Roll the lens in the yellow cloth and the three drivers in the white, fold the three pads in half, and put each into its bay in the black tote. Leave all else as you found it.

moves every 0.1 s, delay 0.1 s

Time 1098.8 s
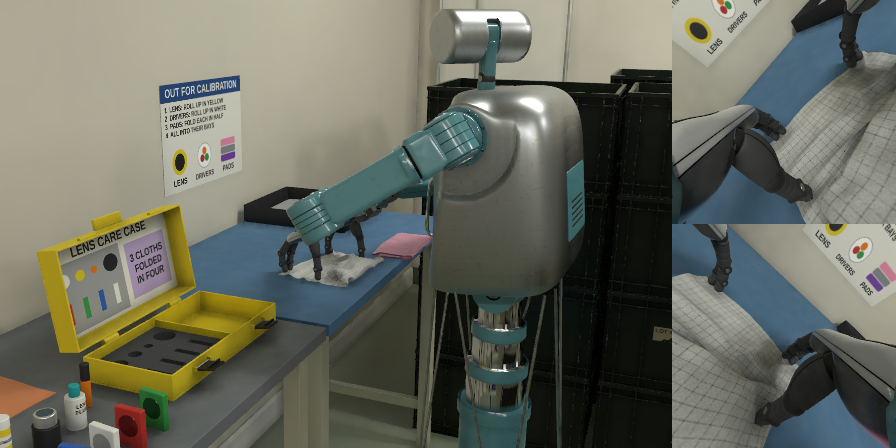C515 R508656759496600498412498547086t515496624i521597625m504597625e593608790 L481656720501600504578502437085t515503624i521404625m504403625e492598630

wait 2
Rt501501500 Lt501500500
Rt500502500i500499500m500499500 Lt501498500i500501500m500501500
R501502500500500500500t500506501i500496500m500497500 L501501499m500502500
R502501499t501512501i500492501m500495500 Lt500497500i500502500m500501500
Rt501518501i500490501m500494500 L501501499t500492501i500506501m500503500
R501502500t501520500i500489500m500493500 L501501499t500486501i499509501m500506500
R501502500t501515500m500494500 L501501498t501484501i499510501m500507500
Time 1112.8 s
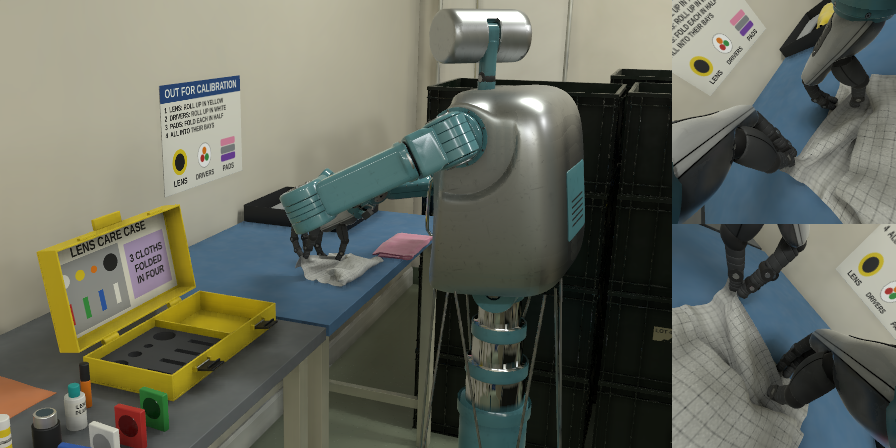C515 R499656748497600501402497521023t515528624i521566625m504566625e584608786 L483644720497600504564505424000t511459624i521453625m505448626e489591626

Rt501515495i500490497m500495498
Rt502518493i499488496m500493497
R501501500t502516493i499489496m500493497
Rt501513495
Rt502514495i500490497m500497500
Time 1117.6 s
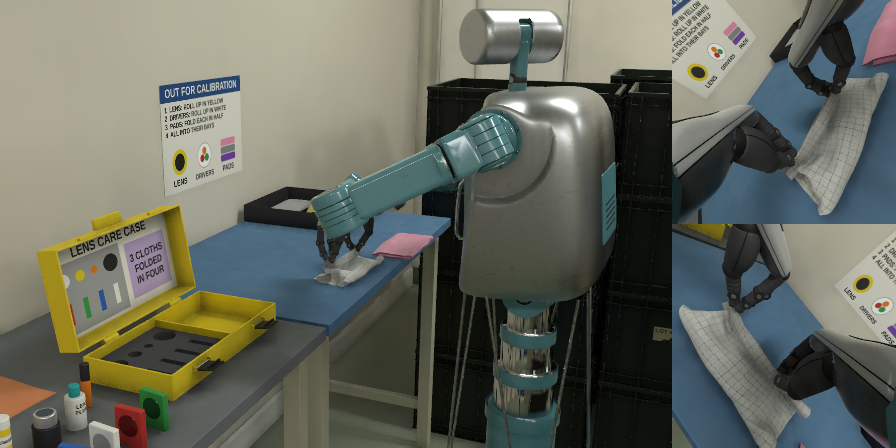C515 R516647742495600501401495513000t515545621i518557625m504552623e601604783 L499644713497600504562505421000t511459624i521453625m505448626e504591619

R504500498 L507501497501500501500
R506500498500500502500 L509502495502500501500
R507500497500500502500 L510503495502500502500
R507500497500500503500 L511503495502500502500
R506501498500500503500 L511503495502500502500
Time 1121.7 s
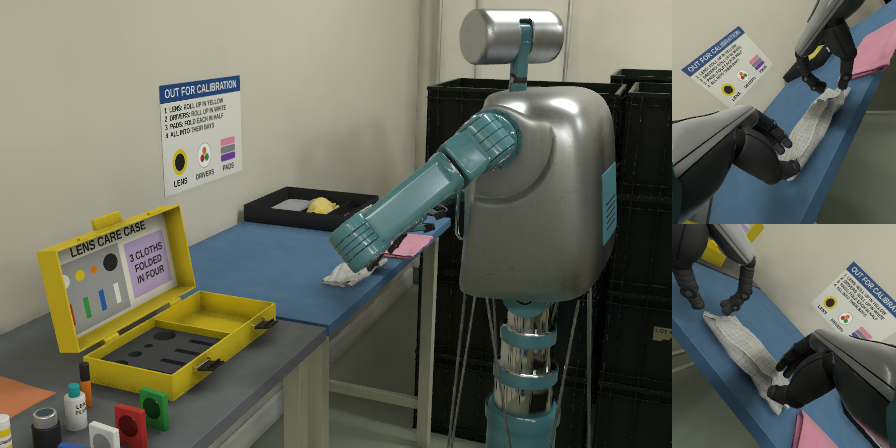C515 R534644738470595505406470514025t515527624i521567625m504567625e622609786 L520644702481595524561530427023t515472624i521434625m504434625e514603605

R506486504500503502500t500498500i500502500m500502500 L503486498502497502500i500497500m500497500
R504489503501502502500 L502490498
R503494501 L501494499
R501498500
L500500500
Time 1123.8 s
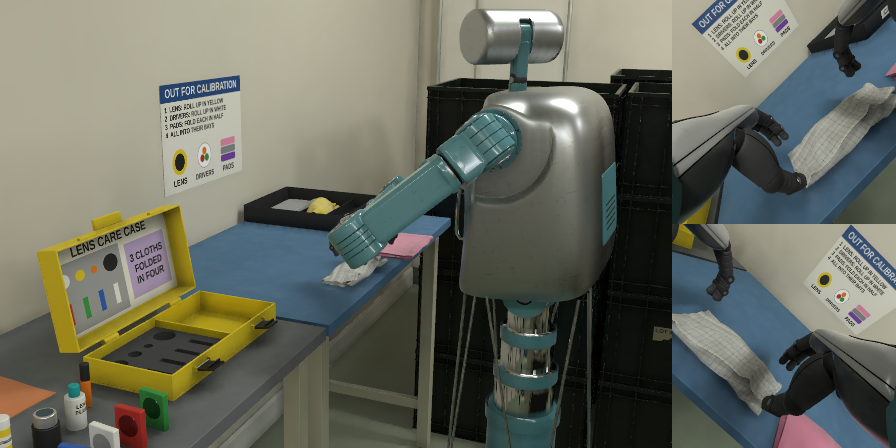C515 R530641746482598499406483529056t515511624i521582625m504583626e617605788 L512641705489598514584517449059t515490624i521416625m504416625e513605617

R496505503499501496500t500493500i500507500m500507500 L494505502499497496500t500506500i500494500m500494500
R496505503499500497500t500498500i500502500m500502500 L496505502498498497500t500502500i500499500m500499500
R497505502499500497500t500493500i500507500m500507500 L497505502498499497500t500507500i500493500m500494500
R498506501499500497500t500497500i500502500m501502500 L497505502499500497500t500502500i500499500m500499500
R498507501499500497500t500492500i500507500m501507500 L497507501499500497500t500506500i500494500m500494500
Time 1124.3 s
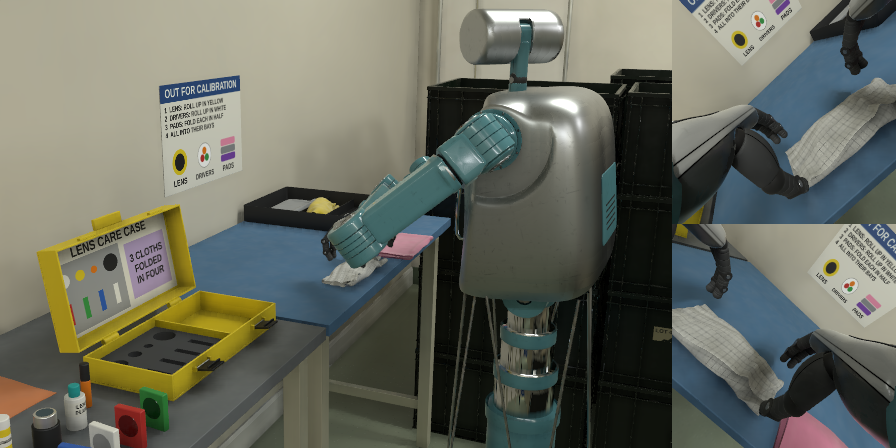C515 R528644748489599497405490531068t515506625i521588626m504588626e615605788 L509644707495599510588509453069t515495624i521411625m504411625e513606619

R497508501499500497500t500497500i500503500m500503500 L497508500498500497500t500501500i500499500m500498500
R498508501499500497500t500493500i500508500m500508500 L498508501498500497500t500507500i500493500m500493500
R498508500499500497500t500497500i500503500m500504500 L499509501499500498500t501502500i500498500m500498500
R499508500499500498500t500494500i500505500m500506500 L499509500499500498500t501506500i500494500m500494500
R500508500e499499500 L499508500i500496500
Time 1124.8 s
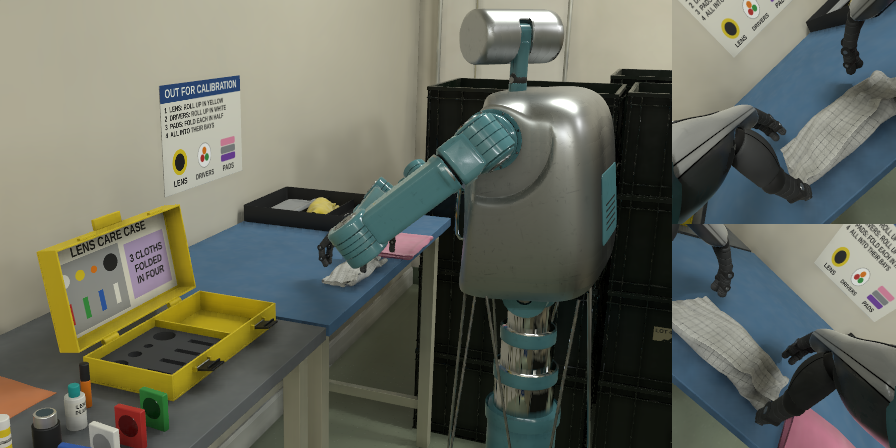C515 R527648748495600495405496531086t515497625i521598626m504597626e613606787 L508648707500600508588504453084t515503624i521404625m504404625e514606620

R500509501500500499500 L500508500t500504500
R500509501 L500509500e500500499
R500509499 L500509500
R500509500 L500508500
R500508500 L500508500
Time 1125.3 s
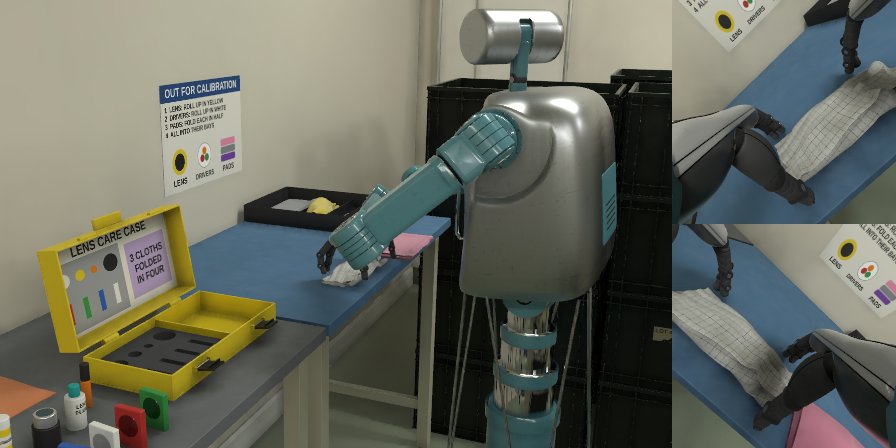C515 R527652748496600494405498531093t515493624i521600626m504600626e613607786 L508652707501600507588502453092t515507624i521400625m504400625e514607619

R500507500 L500507500
R500506500 L500506500
R500505500 L500505500
hold
hold
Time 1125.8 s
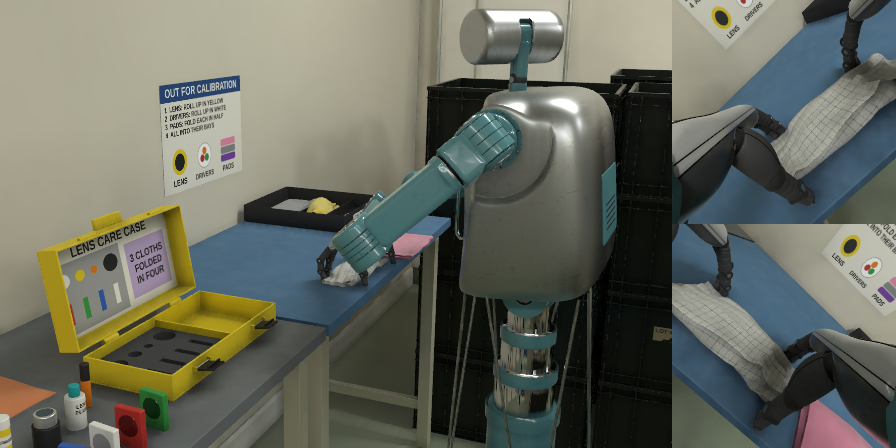C515 R527656748496600494405498531093t515493625i521600626m504600626e613608785 L508656707501600507588502453092t515507624i521400625m504400625e515608619

hold
Rt500502500i500498500m500501499 Lt500497501i500501500m500501500
Rt500505502i500497501m500499500 Lt500492501i500504501m500502500
Rt500501500i500499500m500499500 Lt500495500i500505500m500505500
Rt500503499i500497499m500495500 Lt500497500m500505500
R499500500500500501500t500505499i500498499 Lt500498499i500503499m500505500
Rt500508499i500496499m500494500 Lt500496500i500504500m500505500
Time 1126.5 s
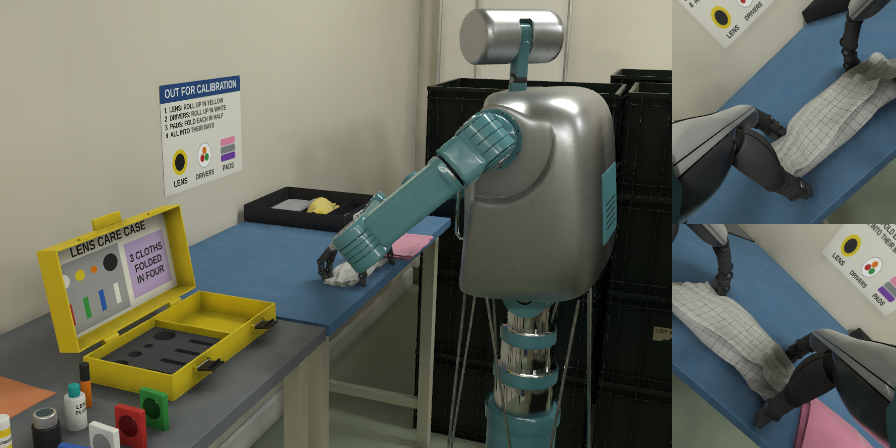C515 R527656748496600494405498531088t515496625i521597626m504599626e613608785 L508656707501600507588502453082t515501625i521405626m504404625e515608619

Rt500502499i500495500m500495500 Li500505500m500505500
Rt500504500i500495500m500495500 L500500500500500501500t500497500i500503500m500501500
Rt500505500i500494500m500495500 Lt500487500i500508500m500504500
Ri500495500m500495500 Lt500496500i500504500m500505500
Rt500504500i500495500m500495500 Lt500496500i500505500
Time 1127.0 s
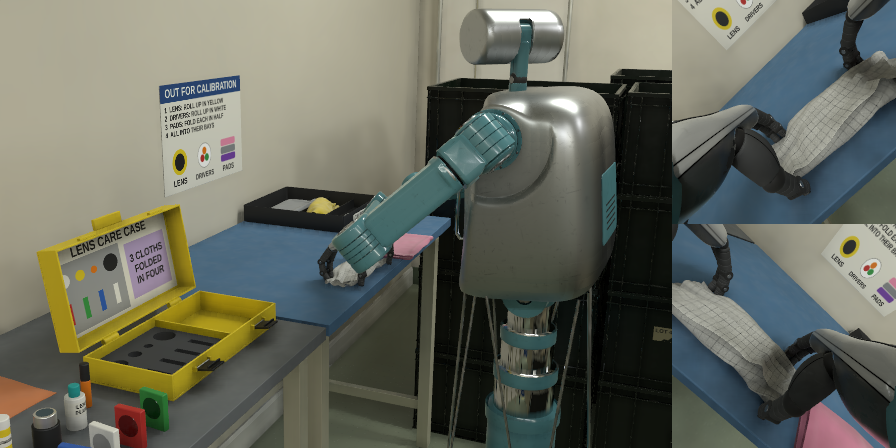C515 R527656748495600494405497531072t515504624i521590625m504591625e614608785 L508656707500600507588503453070t515495625i521411625m504409625e515608619

Rt500504500i500494500m500495500 Lt500497500i500505500m500505500
R499500501t500504500m500495500 Lm500505500
R499500501500500501500t500504500i500495500m500495500 L500501500501500501500i500505500m500505500
Rt500504500i500495500m500495500 Lt500496500i500505500m500505500
Rt500504500i500495500m500495500 Lt500493500i500505500m500505500
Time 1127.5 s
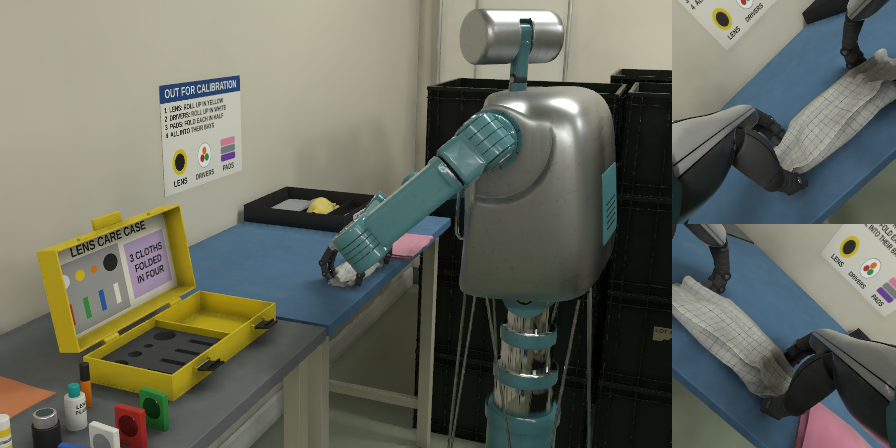C515 R527656749495600494405497531058t515509624i521582625m504583625e614608785 L508656707500600508588504453058t515491625i521418625m504418625e515608619

Rt500504500i500495500m500495500 Lt500496500i500505500m500505500
Rt500506500i500495500m500495500 L499501500t500493500i500505500m500505500
R500501500501500501500t500504500i500495500m500495500 Lt500489500i500505500m500505500
Rt500504500i500496500m500495500 L499501500501500501500t501492499i500505499m500502499
Rt500504500 Lt501482497i500513498m500507499
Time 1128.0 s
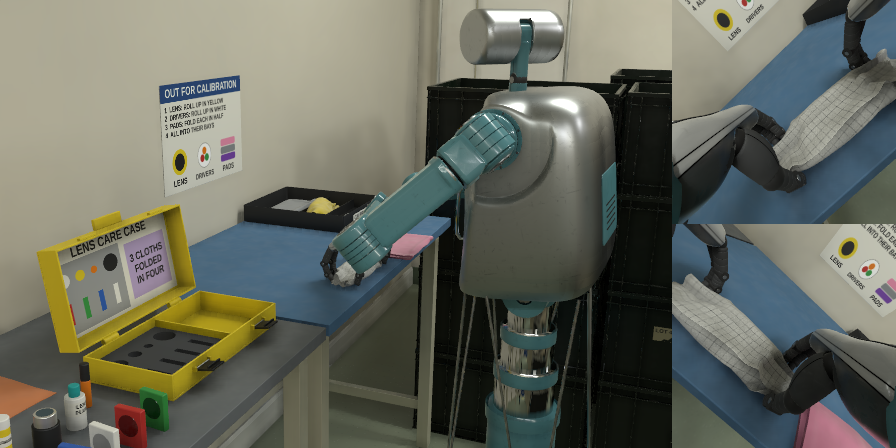C515 R527656749494600495405496531045t515516624i521575625m504575625e614608785 L508656707500600508588504453046t515486625i521425625m504425625e515608619

Rt500504500 Lt502474493i499519495m500511497
Rt500502500 Lt502479495i499515496m500510498
Rt501511498i500493499m500496499 Lt501491498i500508498m500506499
R499501501t502520496i499487497m500493498 Lt499503502i500501501m500503501
Rt502520496m500493498 Lt499506503i500500502
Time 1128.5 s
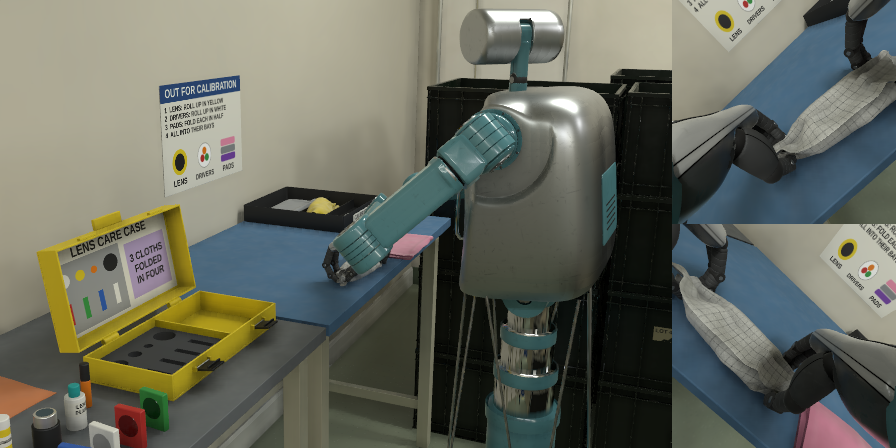C515 R527656748494600495405495531039t515518624i521572625m504571625e614608785 L508656707499600509588505453007t517461620i520442622m504437623e516609618

Rt501509498m500495499 Lt499507503i500499502
Rt500500501i500498501 Lm500501501
Rt499495502i501501502m500499501 Lm500502501
Rt499495502 Lt500502501
Rm500499501
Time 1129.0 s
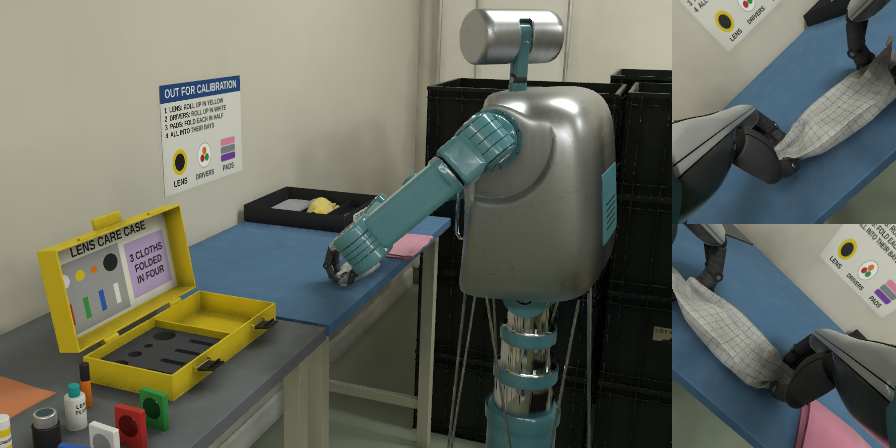C515 R526656749493600495405495531016t516533622i521562624m505564624e614608785 L508656707499600509588505453014t516469623i521440624m504439625e516609618

Rm500498501
Rt500498500 Lt500501500
Li501500501
Rt500498501 Lt500502500m500499500
Rt500498501i500503501m500503500 Lt500503501i500496501m500496501
Rt500499501 Li500495500m500495500
Ri500503500m500504500 Li500494500m500495500
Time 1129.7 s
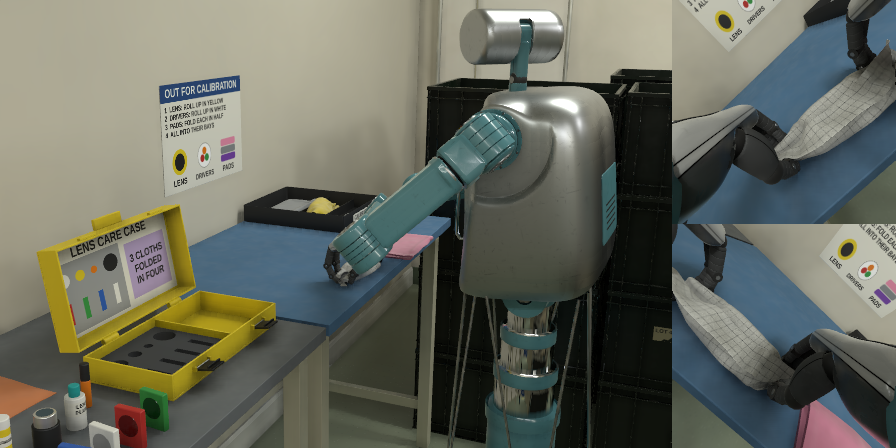C515 R526656749493600495405495531020t515528624i521563625m505563625e614608785 L508656707499600509588505453017t515471624i521440625m504439625e516608618

hold
Ri500501500
Rt500502500i500499500m500499500 Lt500498500i500502500m500501500
Rt500508498i500495499m500497499 Lt500494499i500505499m500502500
R500500500t501514496i499491497m500495498 Lt500490497i499507498m500503499
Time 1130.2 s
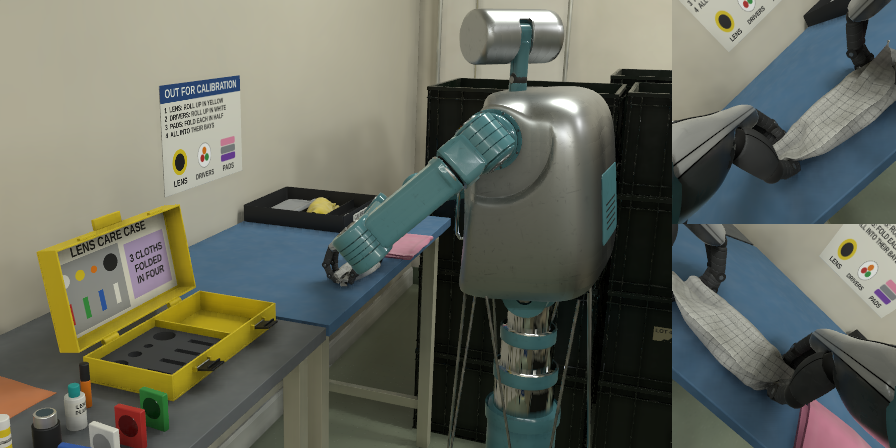C515 R526656749493600495405495531023t515528624i521566625m505566625e614608785 L508656707499600509588505453022t515471624i521434625m504434625e516608618

Rt501515495i499491497m500495498 Lt501490497i499506498m500503499
Rt502517494i499489496m500494498 L500500500t501487496i499508498m500505499
Rt502518493i500488496m500494498 Lt502484494i500511496m500506498
Ri500488496 Lt502482493i500513496m500506498
Rt502515494i500487496m500495499 Lt502482493i500514495m501506498
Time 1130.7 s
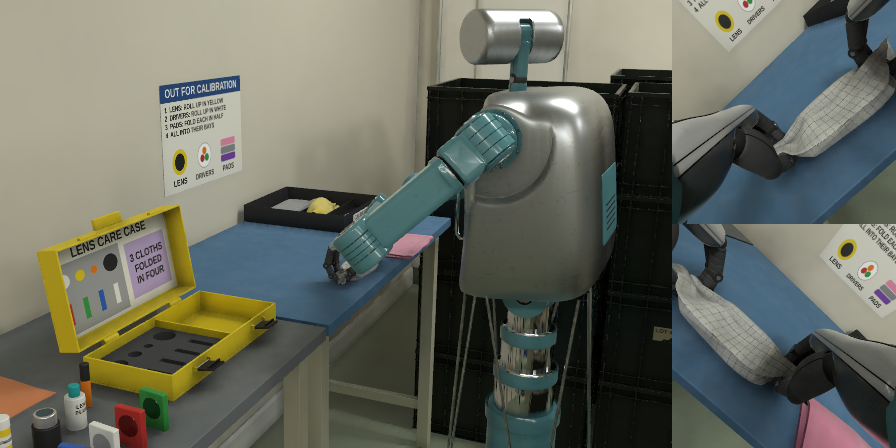C515 R526656749493600495405495531003t516542621i521559623m505560623e614608785 L508656707499600509588505453004t516459621i521441624m504440624e516609618

Rt502516493i499486495m500494498 Lt502482492
Rt502517493i499486495 Lt501481492i499515494m500506498
Rt502518492i499485494m500494498 Lt501481491i498516494m500507498
Rm500494498 L500500500
Rt502518492i499484494 Lt501480491i499517494
Rt502519492m500494498 Lm500507497
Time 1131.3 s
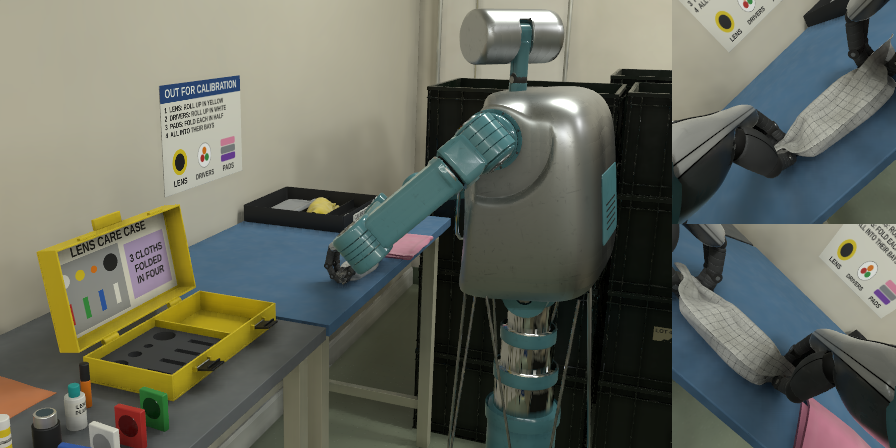C515 R526656749493600495405495531001t517542621i522558624m504558623e614608785 L508656707499600509588505453002t517458622i520441625m504442624e516609618

Rm500494498 Lt502479491i500518493
Ri498484494m500493498 Lt502478490
Rt502520491i498483493 Lm500508497
Rm501493497
Rt502521490m501493497
Li498518493
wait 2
Ri499482493 Lt501477489i498519492
R500501500 L500500500
R500500500 L500499500
R500499500 L500498500i496518492m501508496
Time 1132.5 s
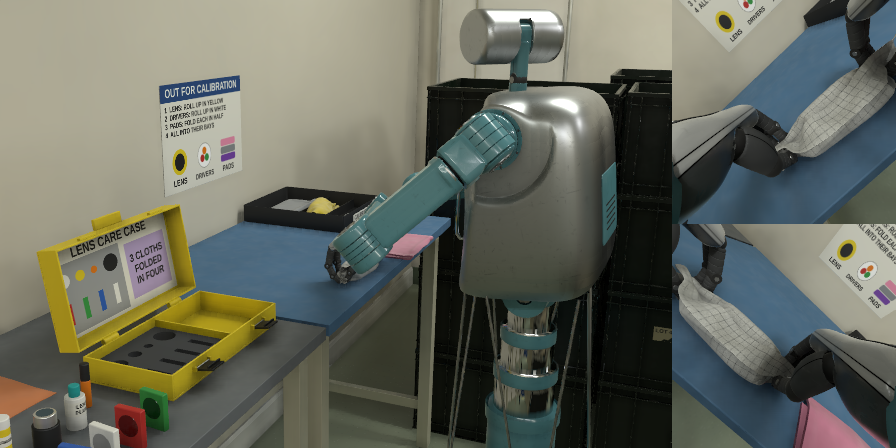C515 R526656749493600495405495531001t516541622i520558625m504556624e614608785 L508656707499600509588505453001t518459623i524442625m503443625e516608618

R500497500t502522490 L499497500
R500496500 L499496500
R500496501m500493497 L499495500
R499495501 L499495500
R499494500 L499495501
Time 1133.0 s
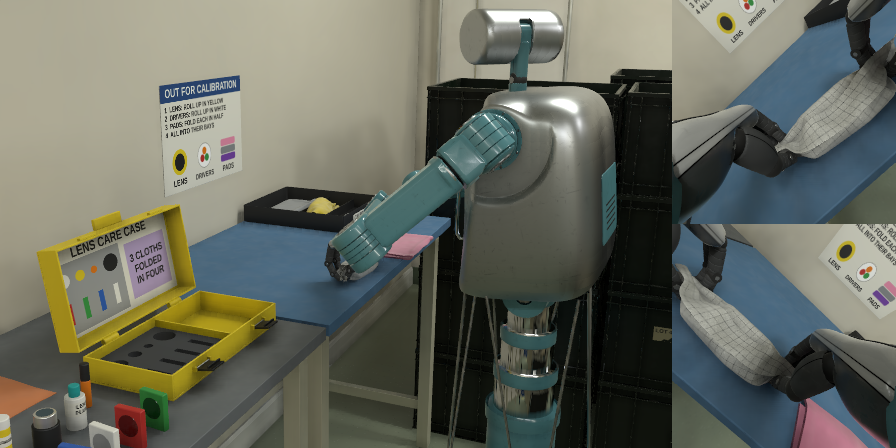C515 R526654749493600495405495531001t516541622i520558625m504556624e614608785 L507654707499600509588505453001t517459623i521442625m504444624e515608618

R498494500i500481492 L498494501
R497493501m501493497 L498493501
R496492502 L497492501
R496491502 L496492502
R496491501m501492496 L496491502
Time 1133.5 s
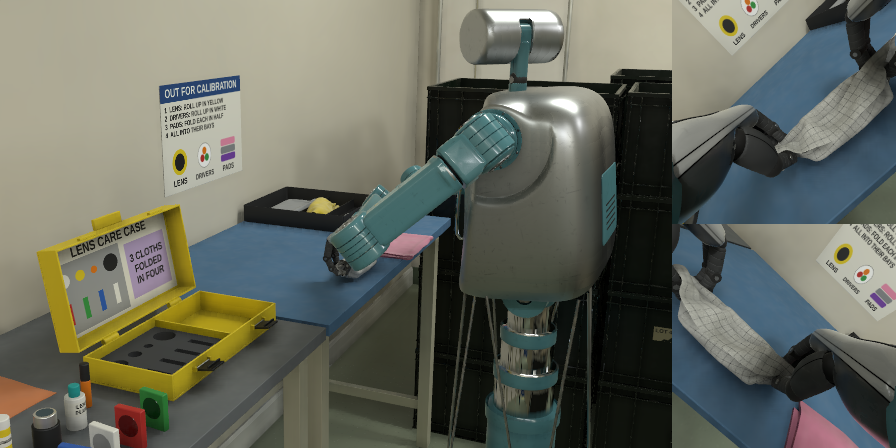C515 R525651749493600495405495531001t517541622i522557625m504556624e612607786 L506651707499600509588505453001t517459623i521442625m504444624e514607619

R496492501 L496491502
R496492502 L496492501
R497493502 L496493501
R497494501 L497494501
R497495501 L498495501
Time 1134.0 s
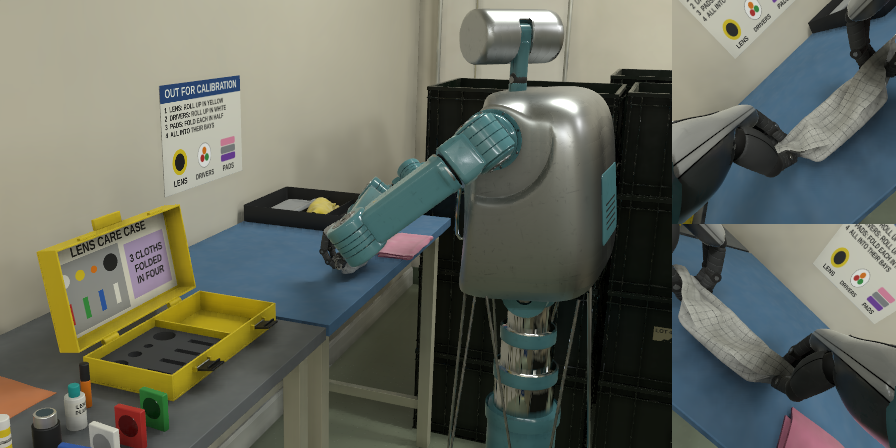C515 R523647750493600495405495531001t517541622i522557625m505556624e610605787 L504647708499600509588505453001t517459623i521442625m504444624e513605620

L498497501
hold
R500499500
hold
hold
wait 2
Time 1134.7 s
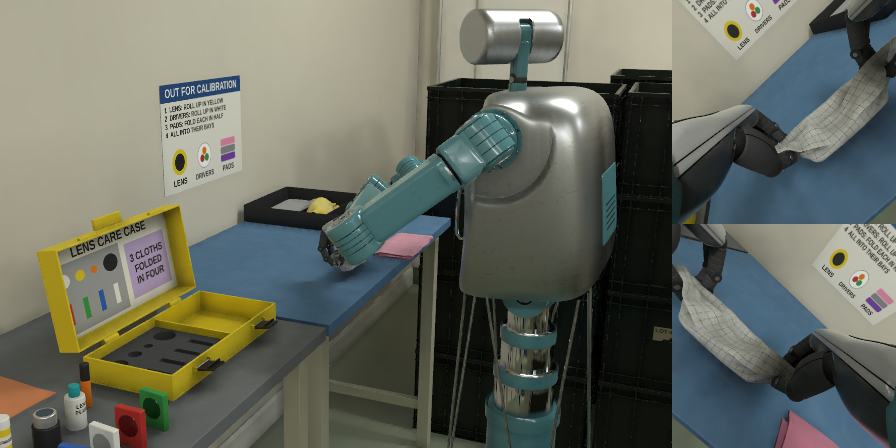C515 R522645750493600495405495531001t517541622i522557625m505556624e610605787 L503645709499600509588505453001t517459623i521442625m504444624e512605620

R499497502 L499497501e497496503
R497494504 L498494503500499500500
R495492506500499501500 L497491505500498500500
R494491507500498500500 L496490506
R493489508500498500500 L496489507500498500500
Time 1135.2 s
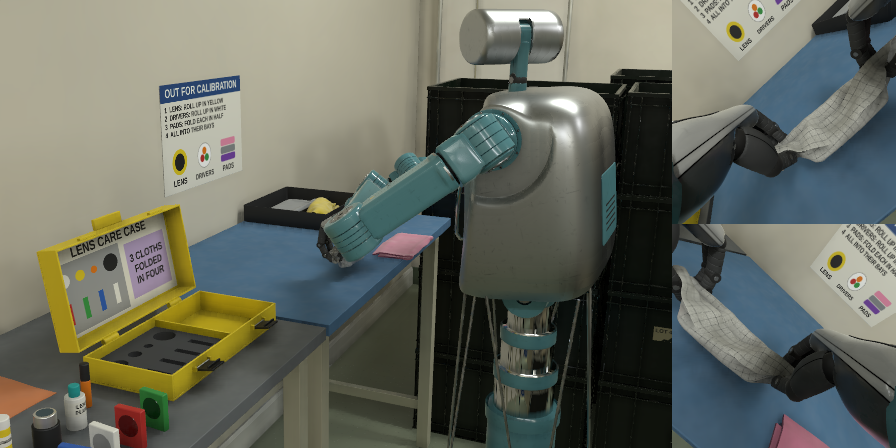C515 R521643752493600495405495530001t517541622i522557625m505556624e609604787 L502643710499600509589505454001t517459623i521442625m504444624e511603622

R492489509500498500500e496489506 L495489507
R491489511500498500500 L494489508500498500500
R491489511500498500500 L494489510500498501500
R491490511500498500500 L493490510500497501500
R490490511500498500500 L493490510
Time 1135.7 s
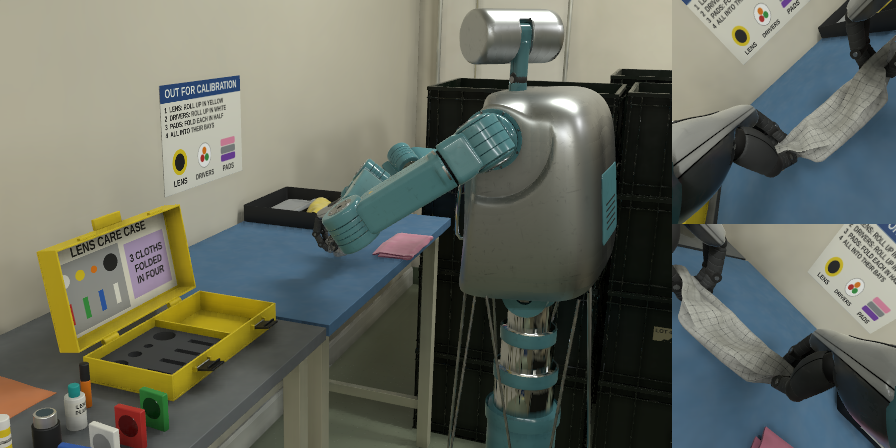C515 R516637757493600495404495526001t517541622i522557625m505556624e607599790 L500637715498600508590505458001t517459623i521442625m504444624e510601627

R490492512500497500500 L493492509500498500500
R489493511 L494494510500498500500
R489495512500498500500 L493495511500497500500
R488495513500497500500 L492495512500497500500
R487496515500497500500 L491496513500497500500
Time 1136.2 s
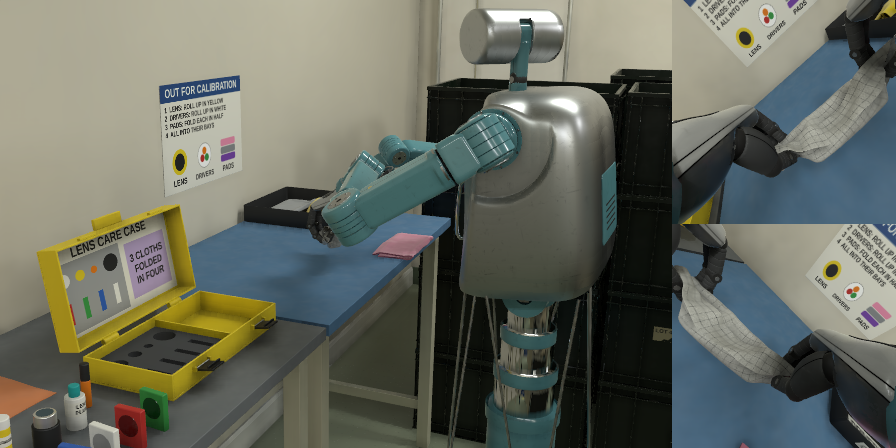C515 R510634764494600495403495522001t517541623i522557625m505556624e604596791 L496634721498600508592505462001t517459623i521442625m504444624e510599634

R486496517500497501500 L491496514500497500500
R485496518500497501500 L490496516501497500500
R484497518500497500500 L489497517501497500500e500492517
R483497518500497500500 L488497517500497500500
R484497519500497500500 L488497517500497501500
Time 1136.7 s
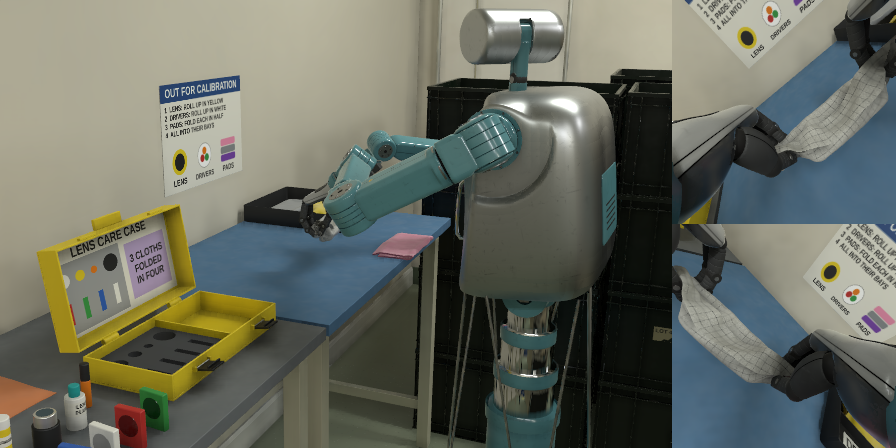C515 R502632773494600494401495516001t517541623i522557625m505556624e600593791 L490632729498600508594505467001t517459623i521442625m504444624e510596643

R484497519500497501500 L489497517500497501500
R484497518500497501500 L489497517500497500500
R485497517500497500500 L489497516501497500500
R486498516500497500500 L490498514501497500500
R488498514 L492498513500497501500
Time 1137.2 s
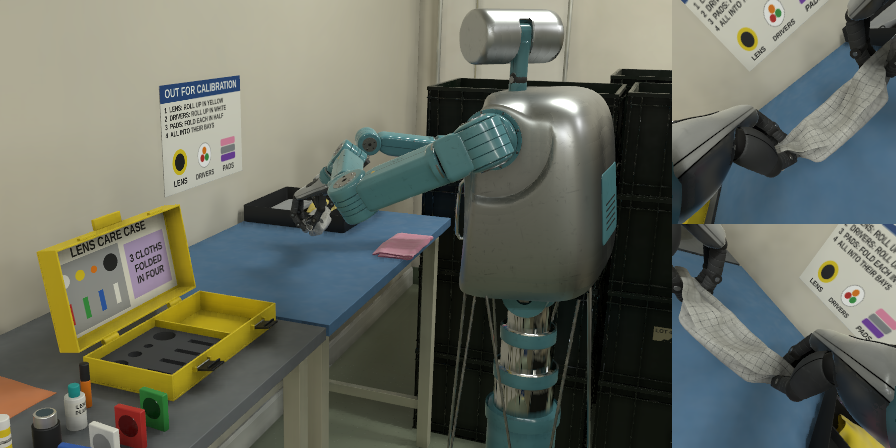C515 R494631783495600493401495510000t517541623i522557625m505556624e593590789 L484631738497600508596505473001t517459623i521442625m504444624e513593653

R489498512500498500500 L493498511500498501500
R491499510501498500500 L494499509500498500500
R493499507 L495499507
R497499504
hold
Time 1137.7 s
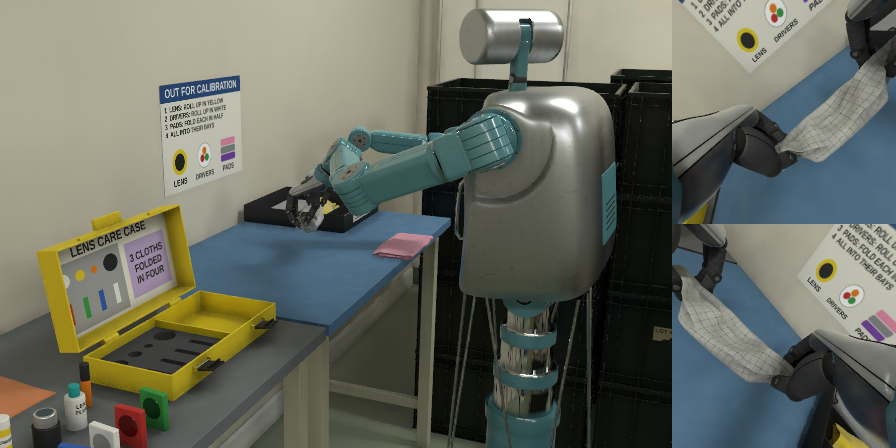C515 R489630788495600494400495507000t517541623i522557625m505556624e587587787 L481630743497600507597505476001t517459623i521442625m504444624e515590660

hold
hold
hold
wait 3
B501499499
B502498499
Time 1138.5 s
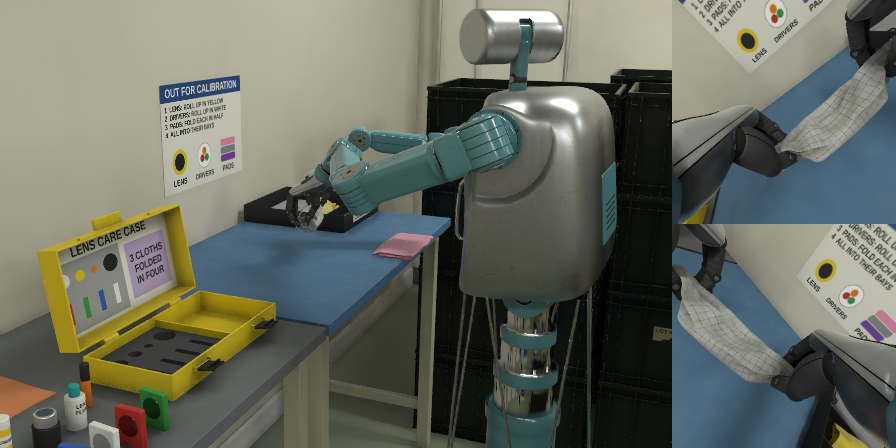C515 R489630788495600494400495507000t517541623i522557625m505556624e587587787 L481630743497600508597505476001t517459623i521442625m504444624e515589660

B502498499
B501498499
B501498498
B501498498
B502498498
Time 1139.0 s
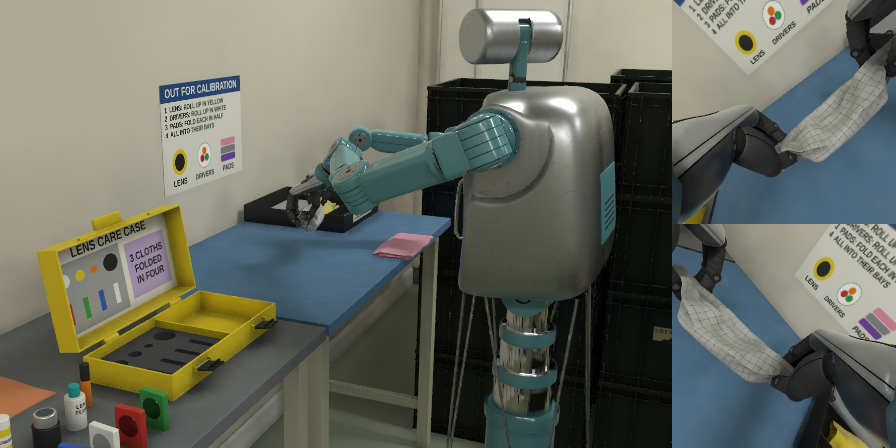C515 R489630790494600494400495508000t517541623i522557625m505556624e588587788 L481630745497600508597505475001t517459623i521442625m504444624e515589662

B502497498
B502497498
B502497498
B503496498
B503496498
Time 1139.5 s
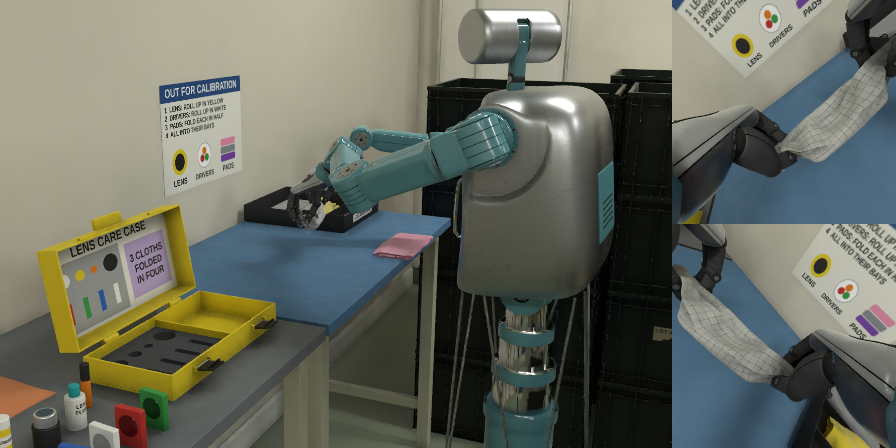C515 R490630793494600494401495509000t517541623i522557625m505556624e588587790 L481630748497600508597505474001t517459623i521442625m504444624e514589665

B503496497
B503496497
B503496497
B503496497
B503496497
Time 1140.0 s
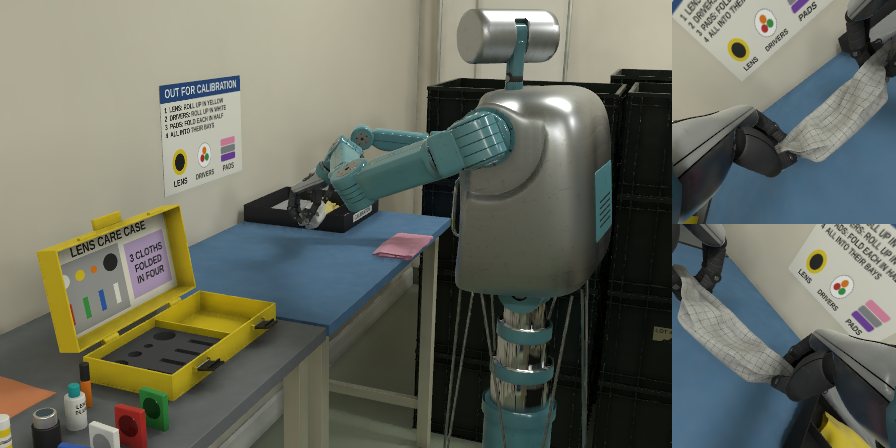C515 R491630797494600494401495510000t517541623i522557625m505556624e589587793 L482630753497600508596505473001t517459623i521442625m504444624e514589669

B503496497
B503496497
B503495497
B503495497
B503496497
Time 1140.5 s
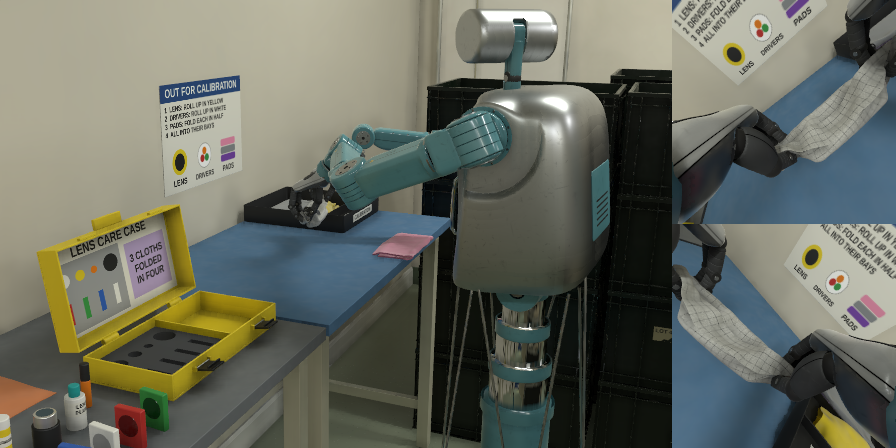C515 R492630802494600494401495511000t517541623i522557625m505556624e590587797 L482630757497600508596505472001t517459623i521442625m504444624e514589673

B503496497
R500499500500499500500 B502496497
B502496498
B503496498
B503496497
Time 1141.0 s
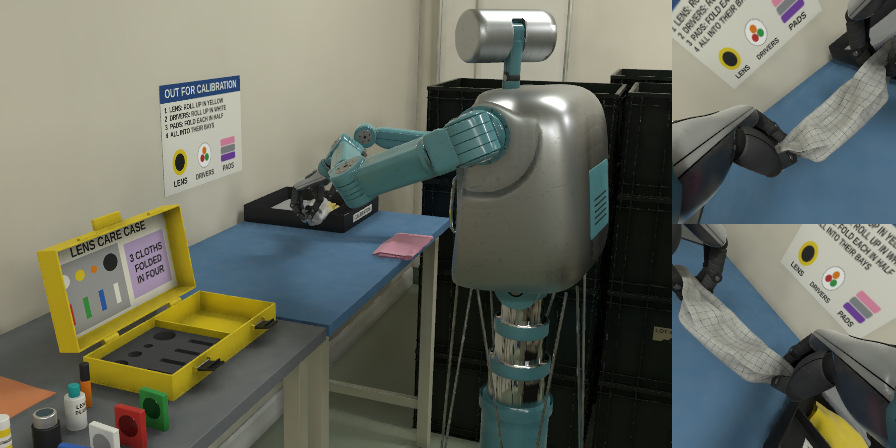C515 R493630806494600494401495511000t517541623i522557625m505556624e591587800 L483630761497600508596505471001t517459623i521442625m504444624e513589676

B503497497
R500500500 B502497498
B502497498
B502497498
B502497498
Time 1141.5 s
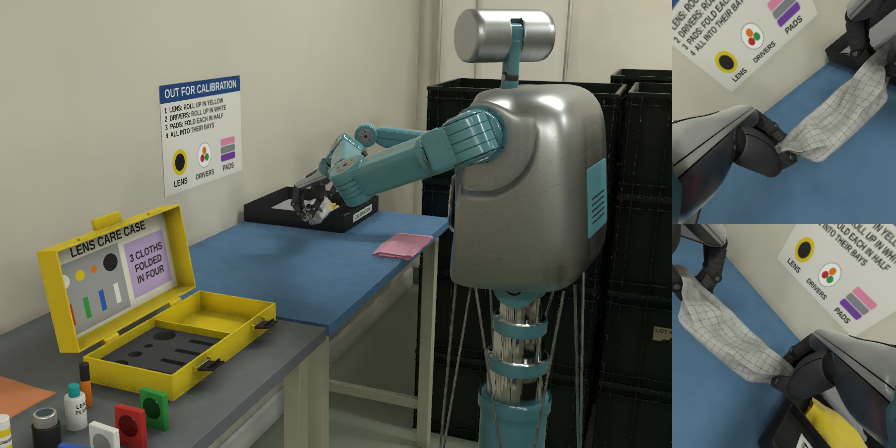C515 R494630809494600494401495512000t517541623i522557625m505556624e592587802 L484630765497600508595505470001t517459623i521442625m504444624e513589680

B502497498
hold
B501498499
hold
B501499499
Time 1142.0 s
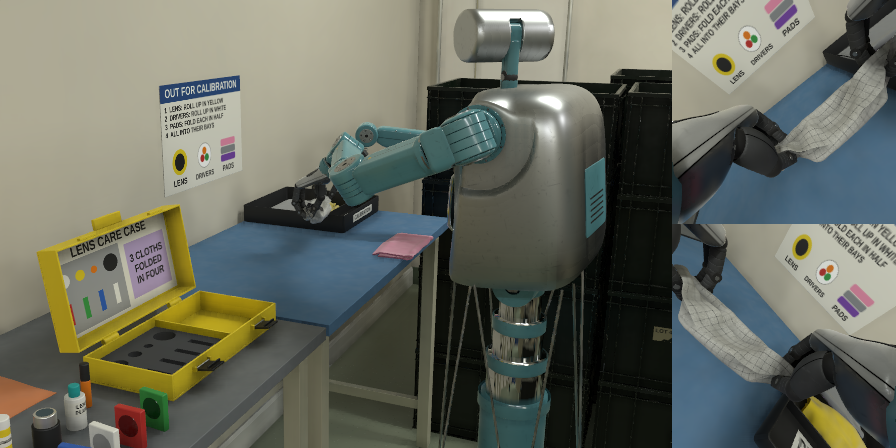C515 R495630811494600494401495513000t517541623i522557625m505556624e593587804 L484630767497600508595505470001t517459623i521442625m504444624e513589682

hold
B501499499
hold
hold
hold
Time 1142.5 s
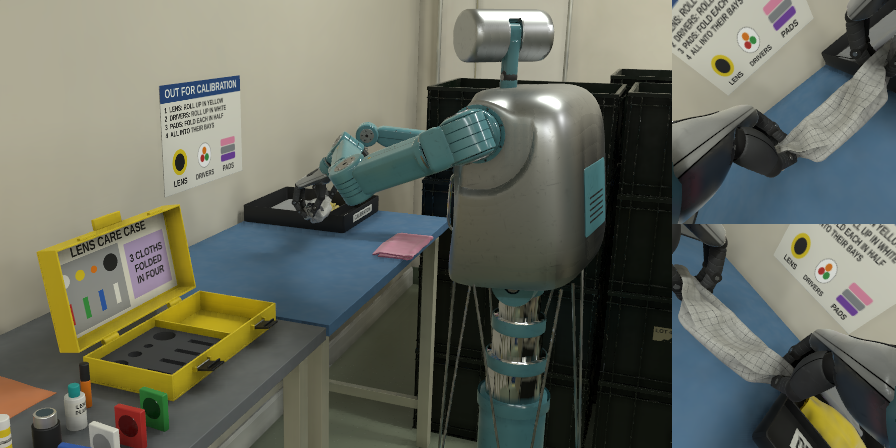C515 R495630812494600494401495513000t517541623i522557625m505556624e593587805 L484630768497600508595505470001t517459623i521442625m504444624e513589683

hold
B500499500
B501498499
hold
B502498499
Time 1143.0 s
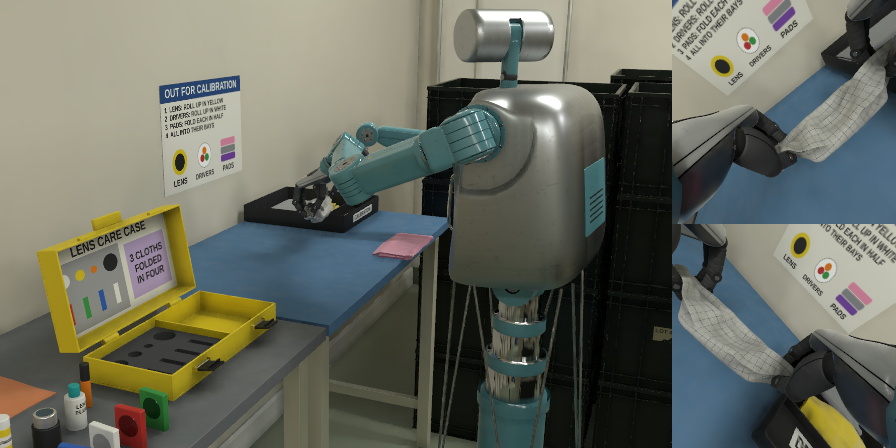C515 R495630813494600494401495513000t517541623i522557625m505556624e593587805 L484630769497600508595505469001t517459623i521442625m504444624e513589684

B502498498
B502498498
B501497498
B502497498
B502497498
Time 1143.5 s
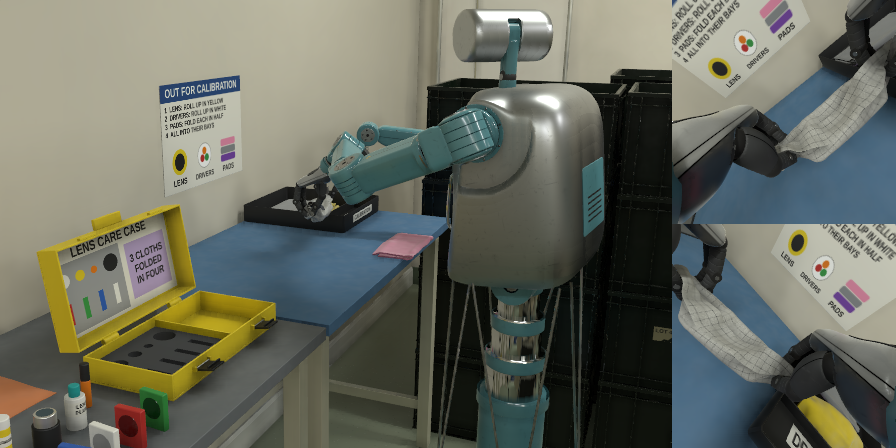C515 R496630815494600494401495514000t517541623i522557625m505556624e594587807 L485630771498600508595505469001t517459623i521442625m504444624e513589686

B502497498
B502497498
B503496497
B503496497
B503496497
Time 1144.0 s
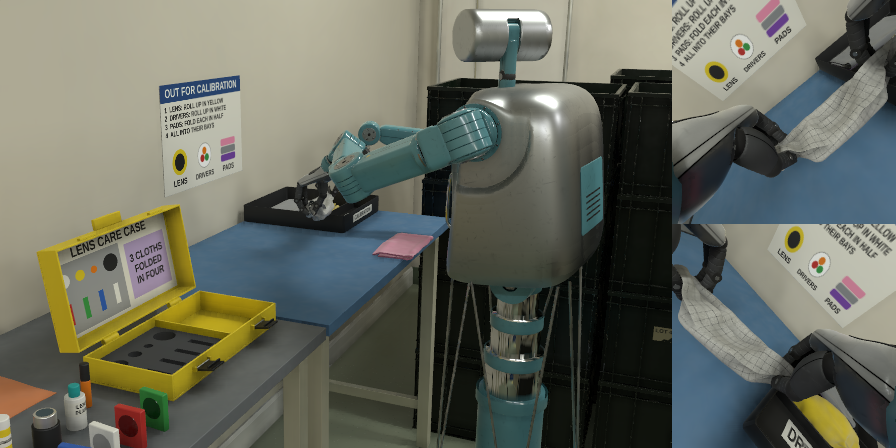C515 R497630819494600494401495515000t517541623i522557625m505556624e595587809 L485630775498600508595505468001t517459623i521442625m504444624e513589689

B503496497
B503496497
B503496498
B503496498
B503495497
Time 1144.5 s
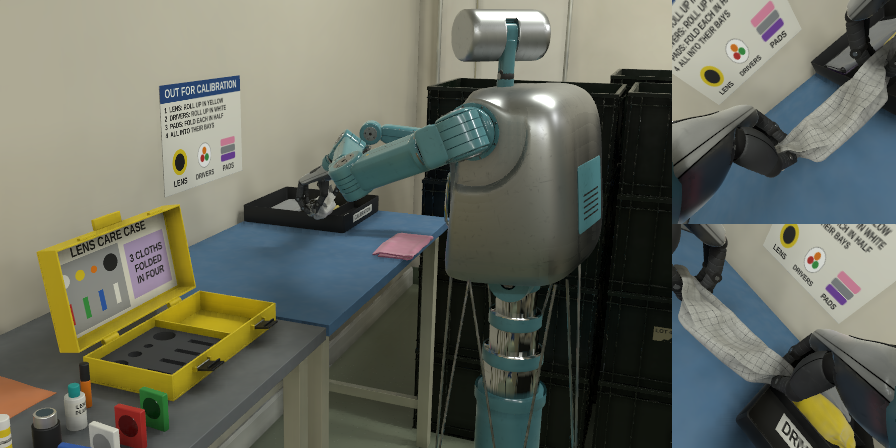C515 R498630823494600494401495516000t517541623i522557625m505556624e596587812 L486630779498600508594505467001t517459623i521442625m504444624e512589693

B503495496
B503496497
B503496497
B503496497
B503496497
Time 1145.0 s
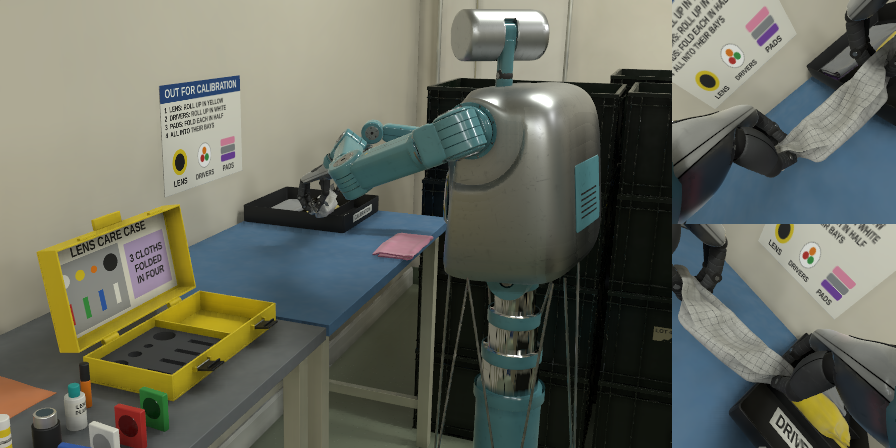C515 R499630827494600494402495517000t517541623i522557625m505556624e597587815 L487630783498600508594505466001t517459623i521442625m504444624e512589697

B503496497
B502496498
B502496498
B503496497
B503497497
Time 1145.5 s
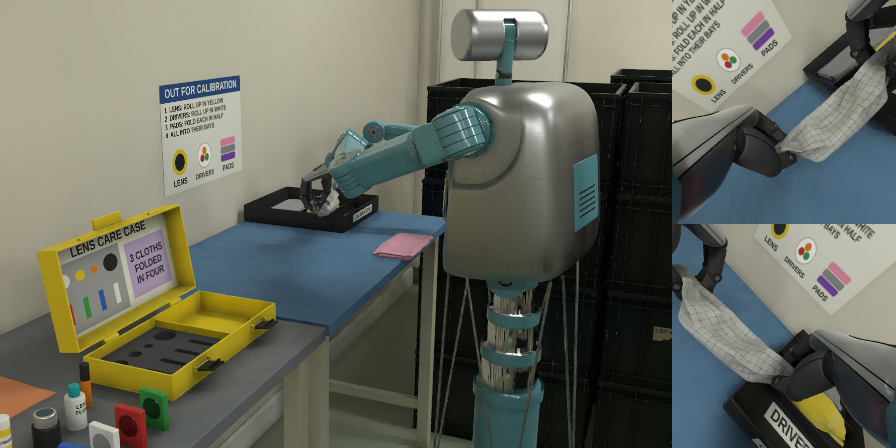C515 R501630831494600494402495518000t517541623i522557625m505556624e598587818 L488630787498600508593505465001t517459623i521442625m504444624e512589701

B502497498
B502497498
B502497498
B502498498
B501498499
